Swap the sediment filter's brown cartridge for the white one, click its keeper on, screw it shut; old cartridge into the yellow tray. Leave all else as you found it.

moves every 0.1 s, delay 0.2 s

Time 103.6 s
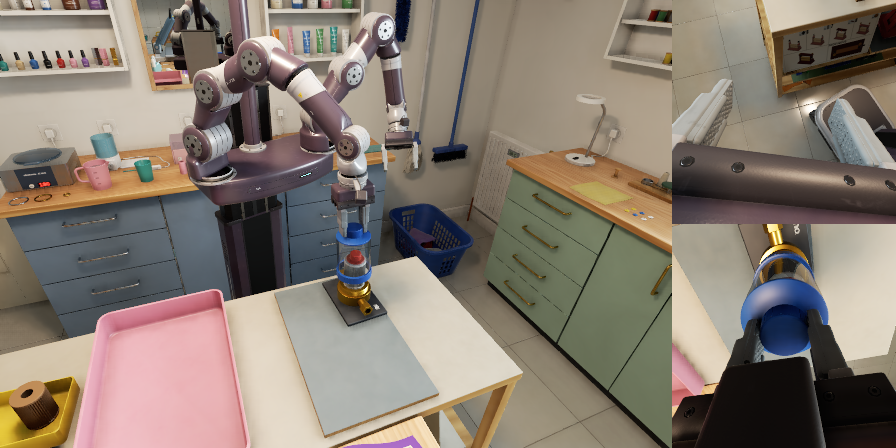C533 R516636448502600499593498537044e463539474 L559638555505577436401510504094e533529581

R498504500500474501500
R498499500500468500500
R498499500500470500500
R499499499500481500500
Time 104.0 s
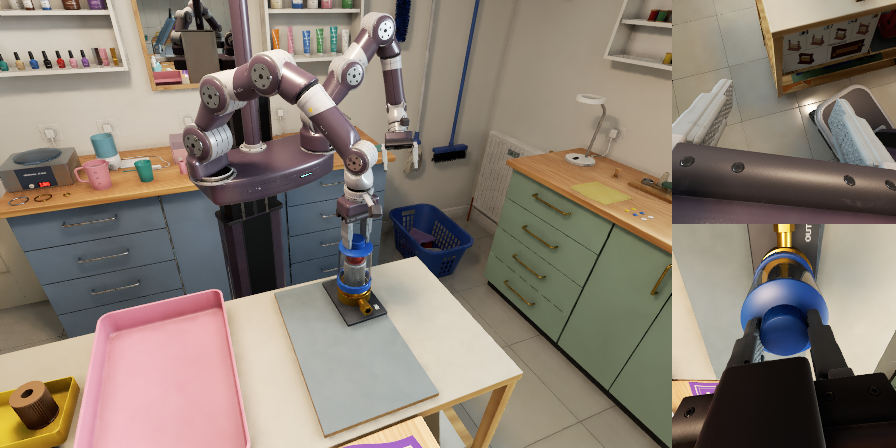C533 R516639447500600500577500564044e466542473 L559638555505576436401510504094e533529581

hold
hold
hold
hold
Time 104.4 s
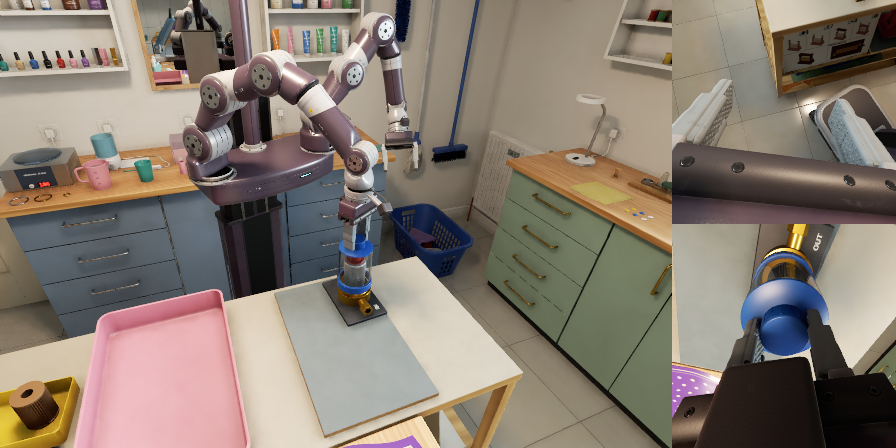C533 R517640447500600500565500576044e466542473 L559638555505576436401510504094e533529581

hold
R499499501
R499501502500499500500
R499503502
R498504501
R498503500
